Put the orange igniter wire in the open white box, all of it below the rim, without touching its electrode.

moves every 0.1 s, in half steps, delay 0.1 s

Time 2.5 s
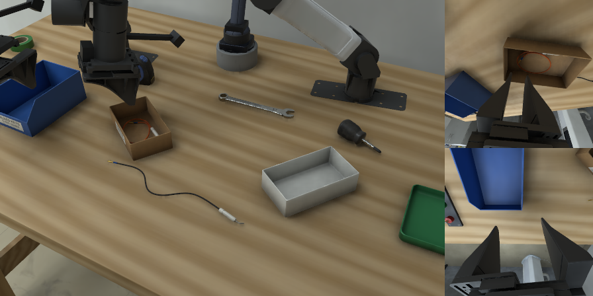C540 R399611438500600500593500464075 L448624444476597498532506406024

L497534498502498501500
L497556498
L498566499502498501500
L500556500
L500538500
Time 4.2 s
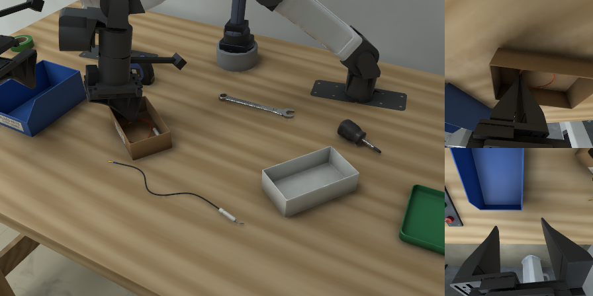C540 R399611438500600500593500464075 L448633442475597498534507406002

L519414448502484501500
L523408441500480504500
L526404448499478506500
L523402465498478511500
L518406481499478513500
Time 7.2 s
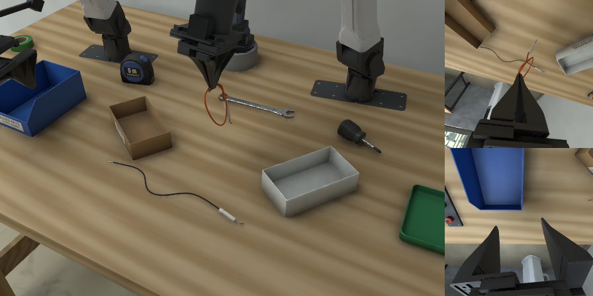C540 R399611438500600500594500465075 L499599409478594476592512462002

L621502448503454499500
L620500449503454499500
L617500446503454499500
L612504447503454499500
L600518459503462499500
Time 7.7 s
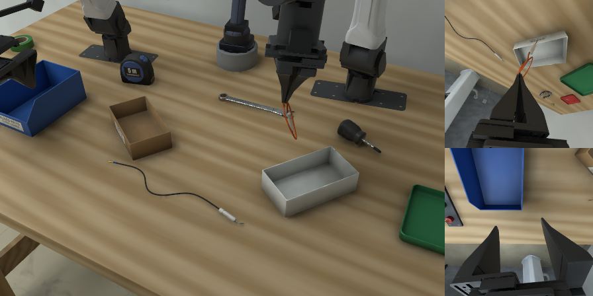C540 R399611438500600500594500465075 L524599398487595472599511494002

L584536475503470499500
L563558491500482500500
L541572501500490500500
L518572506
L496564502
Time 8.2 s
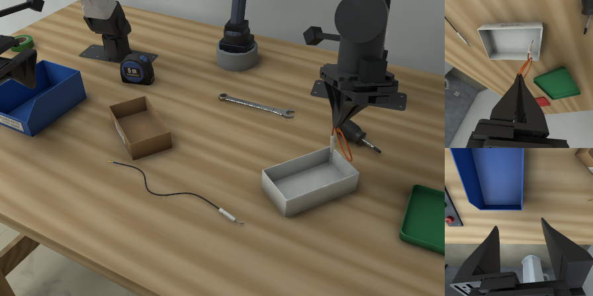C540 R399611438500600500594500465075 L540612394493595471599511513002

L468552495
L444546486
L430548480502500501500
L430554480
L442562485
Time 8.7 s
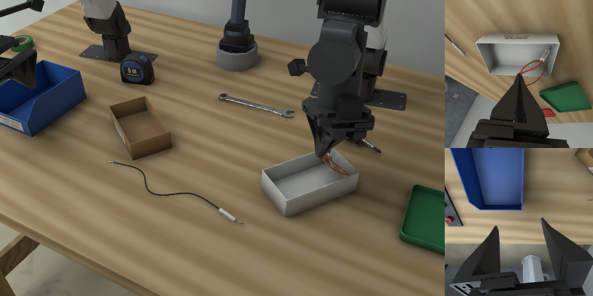C540 R399611438500600500593500464075 L530623391493596471599511513002

L455566490
L471554495
L482538494
L493520496
hold
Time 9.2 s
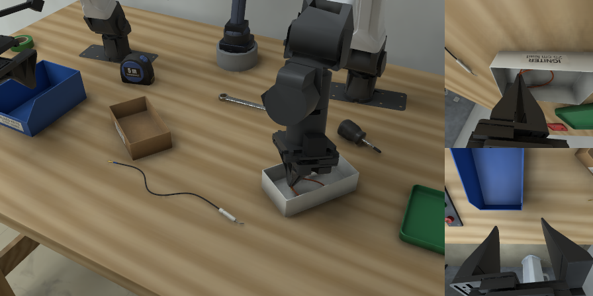C540 R399611438500600500594500465075 L522635389493596472599511512002

hold
hold
hold
L500502500500500500512
hold
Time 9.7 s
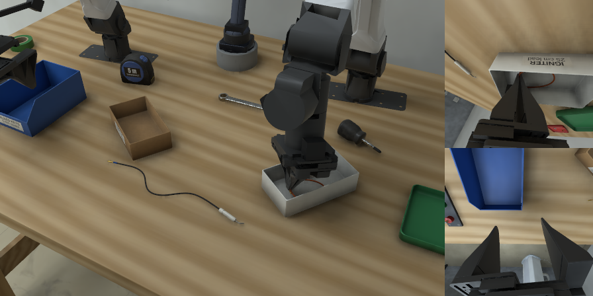C540 R399611438500600500594500465075 L521635389493596472599511512010

hold
hold
L498492499
L498476499
L503448499
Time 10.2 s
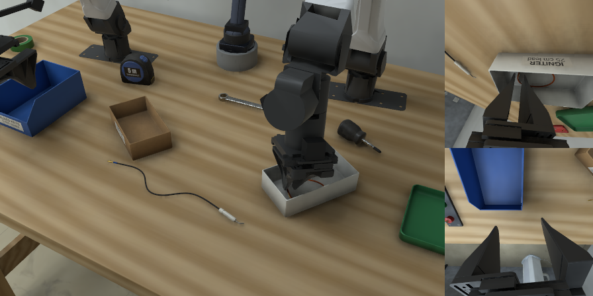C540 R399611438500600500594500465075 L521635389493596472599511512014

L510414503
L523394511500500500531
L545392522
L556408528
L549430526
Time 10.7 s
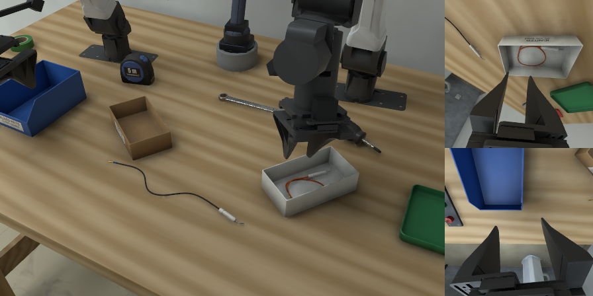C540 R399611438500600500594500465075 L527614391493596472599511513045

L534456517
L518478508
hold
hold
hold
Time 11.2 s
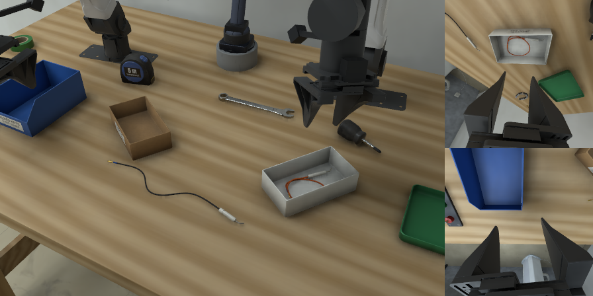C540 R399611438500600500594500465075 L533607394493596472599511513045

hold
hold
hold
hold
hold
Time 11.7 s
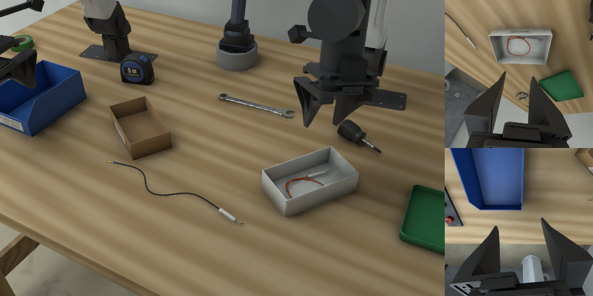C540 R399611438500600500594500465075 L533607394493596472599511513045

hold
hold
hold
hold
hold
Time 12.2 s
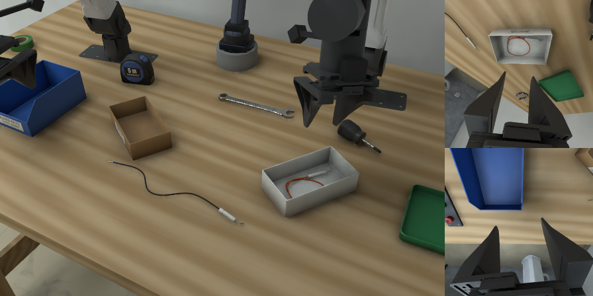C540 R399611438500600500594500465075 L533607394493596472599511513045

done
